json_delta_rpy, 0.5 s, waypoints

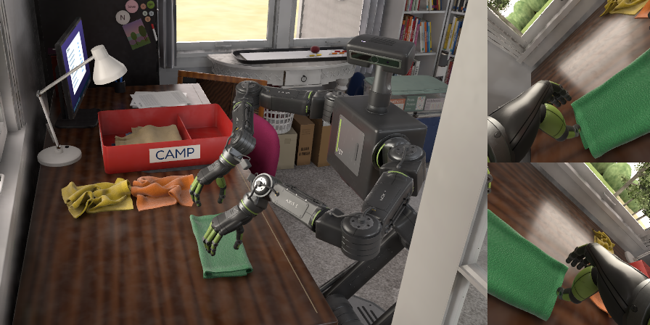R 517 -103 93, 3 0 -100, 100 0 3, 55, tips 15 11 124, 21 81 125, 4 82 125, -13 82 122, -27 84 109. L 530 140 92, 3 0 -100, -100 8 -3, 54, tips 15 -12 124, 21 -81 125, 4 -82 125, -12 -82 122, -27 -84 109. Base. Camera 842 1271 956, -27 -85 -45, -96 28 5

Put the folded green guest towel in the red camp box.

{"right": {"position": {"x": -61.6, "y": 1.9, "z": 31.4}, "rotation": {"roll": 0.0, "pitch": -6.3, "yaw": 0.0}, "thumb": {"thumb_x": 0.1, "thumb_y": -0.2, "thumb_z": 0.0}, "index": {"index_x": 0.0, "index_y": 0.2, "index_z": 0.0}, "middle": {"middle_x": 0.1, "middle_y": -0.2, "middle_z": -0.1}, "ring": {"ring_x": 0.0, "ring_y": 0.2, "ring_z": 0.0}, "little": {"little_x": 0.3, "little_y": 0.0, "little_z": -0.2}}, "left": {"position": {"x": -62.1, "y": 2.7, "z": 31.7}, "rotation": {"roll": -0.5, "pitch": -6.2, "yaw": 0.1}, "thumb": {"thumb_x": 0.1, "thumb_y": 0.1, "thumb_z": 0.0}, "index": {"index_x": 0.0, "index_y": -0.2, "index_z": 0.0}, "middle": {"middle_x": 0.0, "middle_y": -0.1, "middle_z": 0.0}, "ring": {"ring_x": 0.0, "ring_y": -0.2, "ring_z": 0.0}, "little": {"little_x": 0.1, "little_y": 0.1, "little_z": -0.2}}}
